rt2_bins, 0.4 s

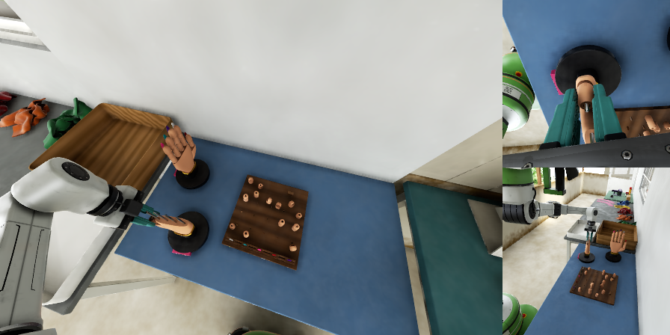R 581 515 946, 1 -28 -96, 100 2 0, 19. Base. Head 10 59. Camera 509 207 1439, 51 9 -86, 17 -99 0

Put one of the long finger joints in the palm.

0 128 128 132 128 128 128 179 128 128 128 128 128
